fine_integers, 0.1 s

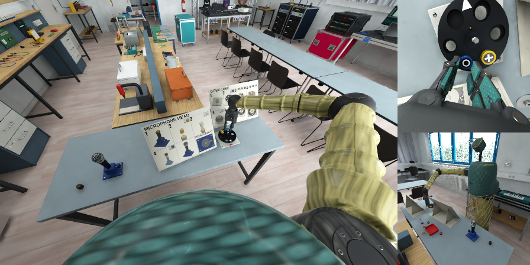R 748 -350 920, 0 0 -100, 38 92 0, 26. Base. Head -10 50. Camera 126 -14 1656, 63 -11 -77, -17 -98 0
74795,-35023,92026,6154,30801,45,2633,0,0,0,-1758,8727

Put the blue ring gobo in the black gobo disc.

74828,-35084,91959,6154,30791,61,0,1,0,-2,-1751,8722
